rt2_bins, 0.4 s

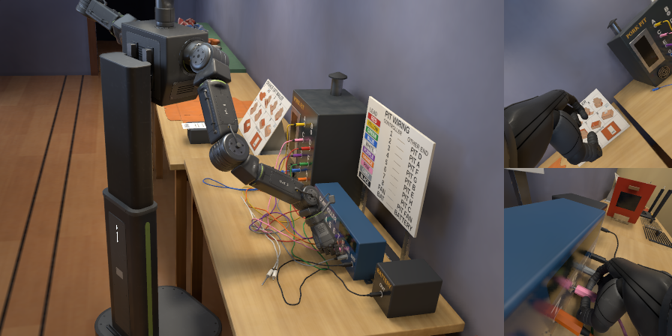R 227 -667 36, 44 -13 -89, -48 -87 -11, 4, tips 14 27 90, 16 49 92, 6 38 53, -8 36 46, -19 35 42. L 400 299 353, 29 -17 -94, -82 47 -34, 13, tips 14 -22 90, 14 -58 92, 5 -37 62, -8 -34 55, -18 -33 50. Base. Camera -1006 -1518 994, 64 65 -42, 73 -68 5

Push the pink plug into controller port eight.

0 119 136 128 129 130 124 223 128 124 129 127 132 128 128 128 128 128 128 128 128 128 128 128 128 128 128 128 128 213 128 128 128 128 128 128 128 128 128 128 128 128 128 128 128 128 128 128
